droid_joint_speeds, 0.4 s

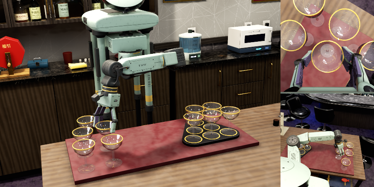R joints -28 107 85 101 75 77 -13, 709 -260 131, 12 -23 -97, -88 -48 0, 82. Torso joints 618. Base. Camera 1957 -476 714, -90 27 -33, 30 95 -5

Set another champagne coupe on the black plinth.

[0.01, 0.07, -0.09, -0.08, -0.10, 0.10, 0.04, 0.35, 0.000, 0.000, 0.000, 0.000]
